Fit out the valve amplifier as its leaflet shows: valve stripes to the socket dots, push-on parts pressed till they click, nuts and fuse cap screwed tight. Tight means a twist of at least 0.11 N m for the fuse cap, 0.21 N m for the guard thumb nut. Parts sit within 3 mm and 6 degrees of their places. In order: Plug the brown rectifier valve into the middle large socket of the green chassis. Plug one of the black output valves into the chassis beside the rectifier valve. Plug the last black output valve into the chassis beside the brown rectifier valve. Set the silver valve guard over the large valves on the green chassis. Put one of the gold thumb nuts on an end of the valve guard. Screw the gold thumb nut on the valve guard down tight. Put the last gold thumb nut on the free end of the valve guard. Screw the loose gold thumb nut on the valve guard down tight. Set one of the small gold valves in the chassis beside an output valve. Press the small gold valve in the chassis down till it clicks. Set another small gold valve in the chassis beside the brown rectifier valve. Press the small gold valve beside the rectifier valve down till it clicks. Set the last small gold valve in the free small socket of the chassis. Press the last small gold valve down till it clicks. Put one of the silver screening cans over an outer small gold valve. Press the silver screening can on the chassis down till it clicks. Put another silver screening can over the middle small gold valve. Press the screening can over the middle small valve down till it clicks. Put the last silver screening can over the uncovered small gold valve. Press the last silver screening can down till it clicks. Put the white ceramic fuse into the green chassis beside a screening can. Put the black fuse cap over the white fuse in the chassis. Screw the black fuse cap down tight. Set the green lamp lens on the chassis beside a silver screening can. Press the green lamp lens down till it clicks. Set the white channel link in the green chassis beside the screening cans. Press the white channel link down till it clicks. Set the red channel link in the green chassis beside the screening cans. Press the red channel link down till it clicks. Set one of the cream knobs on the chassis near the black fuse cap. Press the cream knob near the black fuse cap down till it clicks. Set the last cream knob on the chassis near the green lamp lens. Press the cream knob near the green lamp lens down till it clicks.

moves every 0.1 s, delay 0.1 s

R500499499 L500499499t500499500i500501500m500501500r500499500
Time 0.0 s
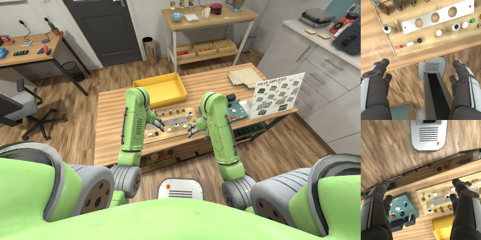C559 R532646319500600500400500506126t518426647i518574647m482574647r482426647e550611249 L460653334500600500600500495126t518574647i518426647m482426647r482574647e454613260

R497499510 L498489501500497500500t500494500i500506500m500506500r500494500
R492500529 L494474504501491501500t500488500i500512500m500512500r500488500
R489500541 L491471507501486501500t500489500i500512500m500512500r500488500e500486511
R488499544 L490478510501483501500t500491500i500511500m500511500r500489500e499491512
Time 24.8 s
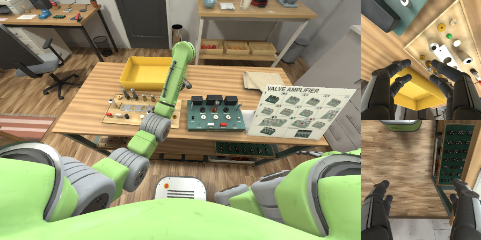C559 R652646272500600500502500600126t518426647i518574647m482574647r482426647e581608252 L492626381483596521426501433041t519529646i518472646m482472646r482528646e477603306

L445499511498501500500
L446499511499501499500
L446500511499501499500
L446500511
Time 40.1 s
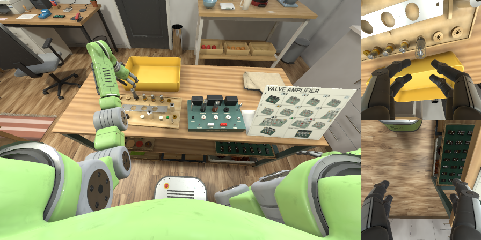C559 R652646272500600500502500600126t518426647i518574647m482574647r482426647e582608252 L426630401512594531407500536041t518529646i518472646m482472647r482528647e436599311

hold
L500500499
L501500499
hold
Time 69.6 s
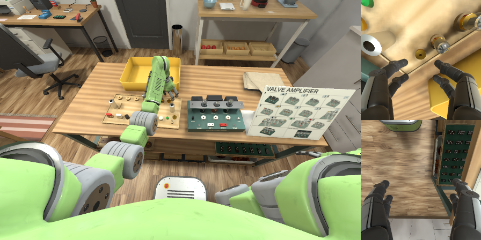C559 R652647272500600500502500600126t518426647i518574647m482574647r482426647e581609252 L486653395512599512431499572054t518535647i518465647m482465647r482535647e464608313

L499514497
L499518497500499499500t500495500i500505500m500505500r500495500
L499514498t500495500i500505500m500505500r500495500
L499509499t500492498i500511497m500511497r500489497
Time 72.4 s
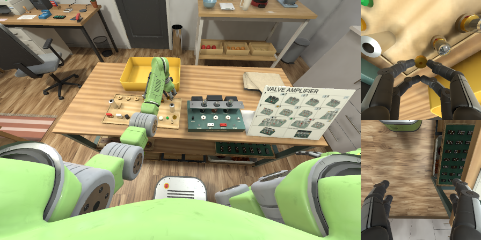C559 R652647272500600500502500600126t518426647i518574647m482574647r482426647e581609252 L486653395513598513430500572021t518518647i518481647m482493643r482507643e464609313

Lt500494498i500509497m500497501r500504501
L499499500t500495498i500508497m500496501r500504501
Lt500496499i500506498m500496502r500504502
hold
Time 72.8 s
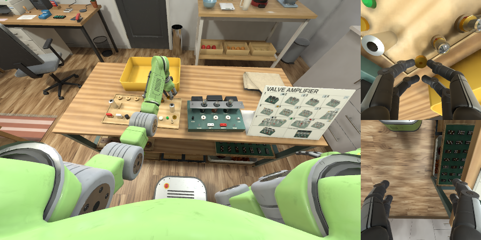C559 R652647272500600500502500600126t518426647i518574647m482574647r482426647e581609252 L486652394513598512430500572022t518519647i518481647m482490644r482510644e464608313

L500490497500499500500t500493498i500510497m500501500r500499500
L502472496500496500500i500509497
L505463494499491500500t500494498i500508498m500501500r500499500
L509465491498486501500t500495498i500507498m500498500r500501500
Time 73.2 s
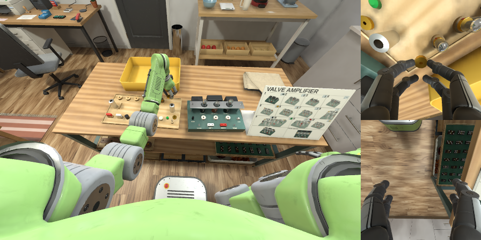C559 R652647272500600500502500600126t518426647i518574647m482574647r482426647e581609252 L487647394512598513429500570022t518519647i518481647m482488645r482511644e465607313

L512472489498483501500i500506499r500503501
L512478489498482501500t500496499i500505499m500497501r500503501
L511484489498482500500i500506498
L511488489498483500500t500495498i500509497m500501500r500499499
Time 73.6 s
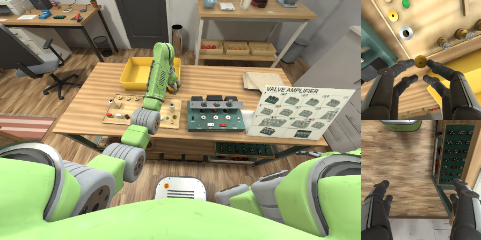C559 R652647272500600500502500600126t518426647i518574647m482574647r482426647e581609252 L491635390508599513414500551023t518518647i518480647m482487645r482513645e468602313

L511490489498483501500
L512491489499483501500t500495498i500508497m500501499r500499499
L512494489499482500500i500509497m500501499r500499500
L511495489499482500500t500493497i500511496m500503498r500497499
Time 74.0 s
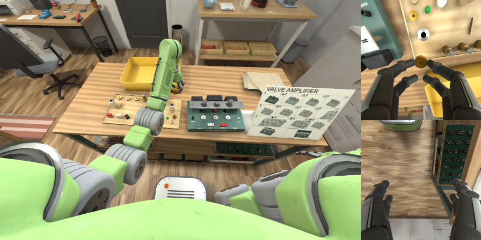C559 R652647272500600500502500600126t518426647i518574647m482574647r482426647e581609252 L497630386504599513404500527022t518519647i518480647m482487645r482512644e472601311

L510497489499483501500t500491497i500513496m500505498r500495498
L511498489499483501500m500505498r500495498
L511498489500483500500t500490497i500515495m500505499r500495499
L511499489500482500500i500514495m500502499r500498499
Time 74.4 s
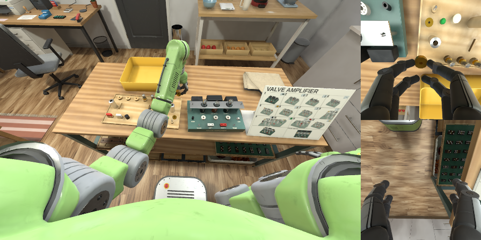C559 R652647272500600500502500600126t518426647i518574647m482574647r482426647e581609252 L502629381500599512400500501022t518518646i518481647m482491643r482509643e476601309

L511500489500482501500t500491497i500513495m500500501r500499500
L511500489500483501500t500493498i500511497m500498501r500502501
L511499489500483500500t500494498i500509497m500496501r500504501
L511499489501483500500t500495499i500508498m500496502r500505502
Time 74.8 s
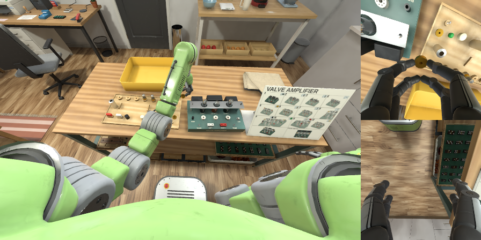C559 R652647272500600500502500600126t518426647i518574647m482574647r482426647e581609252 L507629377495599512403499474022t518518647i518481647m482492643r482507643e480601307

L511499489501483501500t500496499i500506498m500495502r500505502
L511499489501483501500
L511499489501482501500
L511499489502482500500i500505498m500498500r500502500
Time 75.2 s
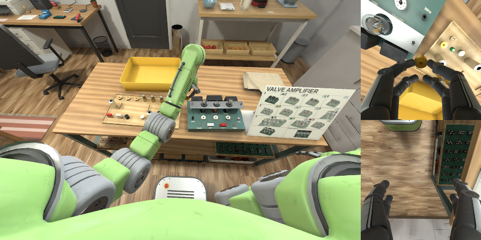C559 R652647272500600500502500600126t518426647i518574647m482574647r482426647e581609252 L512629372491599512413498450023t518519647i518481647m482487645r482513645e483600304

L511499489502483500500t500496498
L511499489502483501500r500502500
L508499491502487501500t500495498i500508498m500502500r500499500
L503499495501494500500t500492497i500512496m500506498r500494498
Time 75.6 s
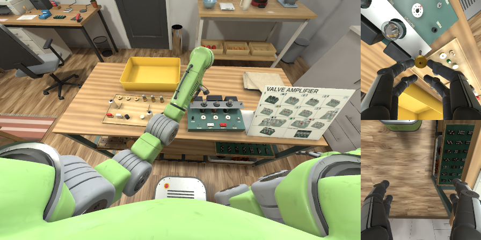C559 R652647272500600500502500600126t518426647i518574647m482574647r482426647e581609252 L517629368487598512430499429023t518519647i518480647m482485645r482514645e486598301

Lt500488496i500518494m500511496r500488496
Lm500510496
Li500516495m500506498r500494498
L499502499t500491497i500513496m500499500r500501500
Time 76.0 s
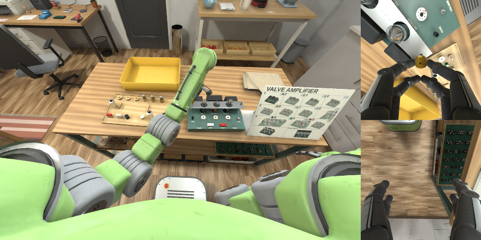C559 R652647272500600500502500600126t518426647i518574647m482574647r482426647e581609252 L518629367486598512434500425021t518518646i518481646m482493643r482506643e487598301

L499505499499499499500t500493498i500510497m500497501r500503501
L498507499t500495499i500508498m500495502r500505502e499503501
L498506499t500496499i500507498m500495502r500505502e499502500
L499506499i500506498m500495502r500505502e499502499
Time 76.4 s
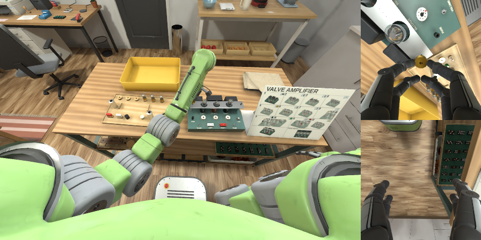C559 R652647272500600500502500600126t518426647i518574647m482574647r482426647e581609252 L518631367487599511434500425022t518519647i518481647m482491643r482509643e486599301

L499504499i500505498m500496501r500504501e500502500
L499504499t500496499i500505499m500497501r500503501e500501500
L499503499t500497499e500501500
L499502499t500495498i500507498m500501500r500499500e500500500
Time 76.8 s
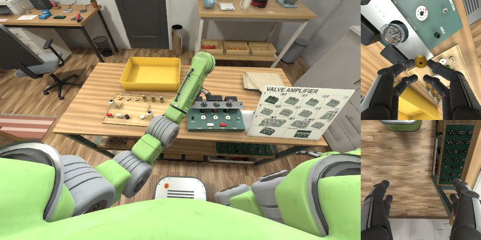C559 R652647272500600500502500600126t518426647i518574647m482574647r482426647e581609252 L518634367487599511434499425023t518519647i518480647m482486645r482514645e486600300

Le500500500
hold
Lt500494498i500507497
Lm500501499r500499499
Lt500497499i500504499m500501500
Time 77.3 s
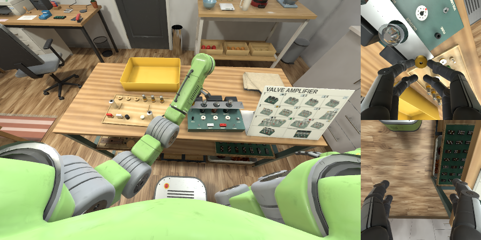C559 R652647273500600500502500600126t518426647i518574647m482574647r482426647e581609252 L518635367487599511434500425024t518520647i518480647m482487645r482513645e486600300

Lt500501500i500500501m500499500r500501500
Li500499501r500502501
Lt500502500i500498500m500497500r500503501
Lt500502500i500498500m500497501r500503501
Lt500503500i500497499m500496500r500504500
Lm500494501r500506501
Lm500494501r500506501
Lr500505501
hold
